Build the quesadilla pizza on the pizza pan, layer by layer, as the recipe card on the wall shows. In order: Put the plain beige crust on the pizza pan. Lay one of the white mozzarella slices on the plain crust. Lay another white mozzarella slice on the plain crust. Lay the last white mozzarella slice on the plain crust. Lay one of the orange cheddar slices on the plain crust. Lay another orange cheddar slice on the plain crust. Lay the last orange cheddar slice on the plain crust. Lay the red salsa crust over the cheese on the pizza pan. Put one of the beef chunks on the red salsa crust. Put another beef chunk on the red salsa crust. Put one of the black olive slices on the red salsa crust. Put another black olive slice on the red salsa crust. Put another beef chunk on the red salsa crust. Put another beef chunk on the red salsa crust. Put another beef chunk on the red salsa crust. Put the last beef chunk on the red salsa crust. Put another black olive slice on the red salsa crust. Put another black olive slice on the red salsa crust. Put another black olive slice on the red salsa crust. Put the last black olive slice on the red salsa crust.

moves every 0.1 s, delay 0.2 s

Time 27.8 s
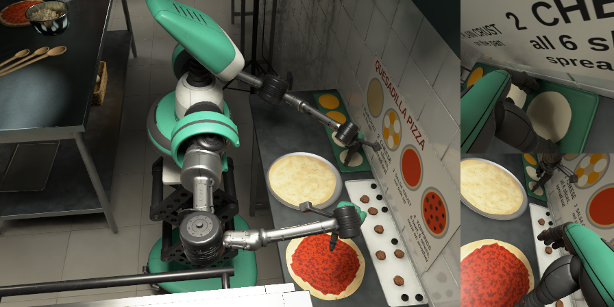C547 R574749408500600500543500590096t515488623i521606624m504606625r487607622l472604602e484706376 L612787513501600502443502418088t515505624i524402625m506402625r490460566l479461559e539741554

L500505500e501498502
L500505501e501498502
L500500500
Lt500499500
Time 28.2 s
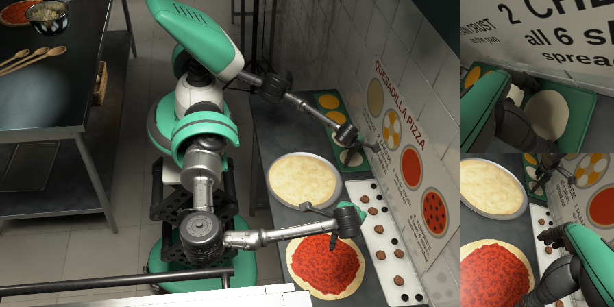C547 R574750408500600500543500590096t515488623i521606624m504606625r487607622l472604602e484706376 L612789513501600501443502418088t515505624i524402625m506402625r490460566l479461559e540740555

L500500500
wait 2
Lt500499500
Lt500495500i500504500m500504500
L499500500t500490500i500510500m500510500
Lt500486500i500513500m500513500
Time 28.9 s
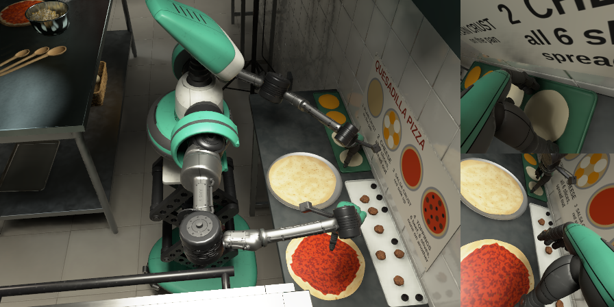C547 R574749408500600500543500590096t515488623i521606624m504606625r487607622l472604602e484706376 L612789513501600501443502418088t515505624i524402625m506402625r490460566l479461559e540740555

L499500500t500486500i500513500m500512500
L499500499t500486500i500513500m500512500e502496501
Lt500487500i500512500m500512500e503494501
L500499500t500488500i500505500m500506500
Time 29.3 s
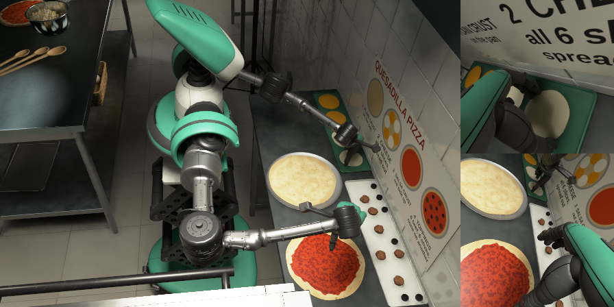C547 R574749407500600500543500590096t515488623i521606624m504606625r487607622l472604602e484705376 L612789513501600501443502418065t515495624i524415625m506414625r490460566l479461559e540740555

Li500504500m500505500
Lt500497500
Lt500501500i500500501m500500501
Lt501487498i499507499m500506499r500500498l500500499
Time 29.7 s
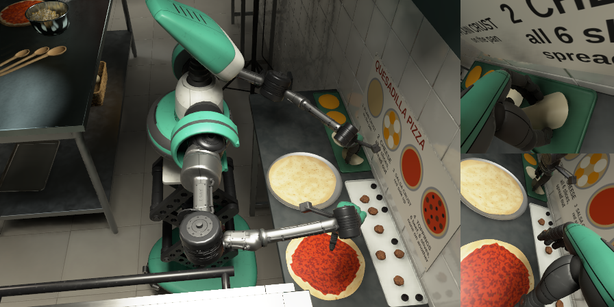C547 R574749408500600500543500590096t515488623i521606624m504606625r487607622l472604602e484706376 L612788513501600502443502418042t515482624i524425625m506424625r490460566l479461559e541738556

Lt500491500i497508500m498509500l500500498
Lt500485501i498506501m497507502
Lt500488501i499507500m498507501
Li500507500m499508500
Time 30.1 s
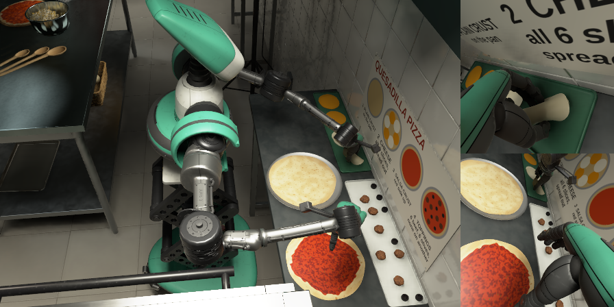C547 R574749408500600500543500590096t515488623i521606624m504606625r487607622l472604602e484706376 L612788513501600502443502418026t515473624i522432625m505432625r490460564l478461558e541738556

Lm500509499
Li500507500m500508499
Li499507499
hold
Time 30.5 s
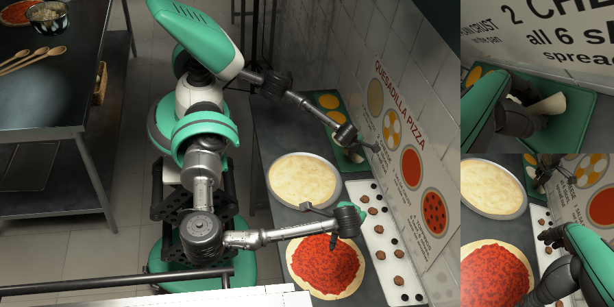C547 R574749408500600500543500590096t515488623i521606624m504606625r487607622l472604602e484706376 L612788513501600502443502418008t515462625i522438626m504441626r490460564l478461557e541738556

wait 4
Lt501499500i500504500m500501500
hold
hold
hold
